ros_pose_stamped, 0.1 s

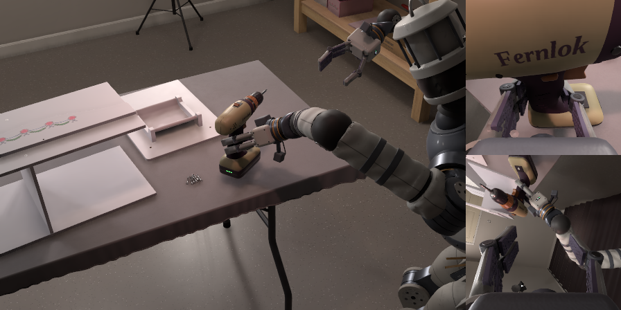R 395 -198 293, 47 80 -37, -88 40 -25, 80. L 631 -15 126, 87 -5 -49, -19 -95 -23, 46. Camera 110 1237 1069, 31 -75 -59, -93 -36 -5
right_pose: {position: {x: 0.3948, y: -0.1983, z: 0.2930}, orientation: {x: -0.504, y: 0.656, z: 0.209, w: 0.522}}
right_gripper: {position: 0.0800}
left_pose: {position: {x: 0.6313, y: -0.0151, z: 0.1263}, orientation: {x: -0.851, y: 0.143, z: -0.503, w: 0.052}}
left_gripper: {position: 0.0456}

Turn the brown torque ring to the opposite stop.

right_pose: {position: {x: 0.4147, y: -0.1979, z: 0.2695}, orientation: {x: -0.520, y: 0.608, z: 0.164, w: 0.577}}
right_gripper: {position: 0.0699}
left_pose: {position: {x: 0.6310, y: -0.0117, z: 0.1297}, orientation: {x: -0.842, y: 0.189, z: -0.506, w: 0.021}}
left_gripper: {position: 0.0360}
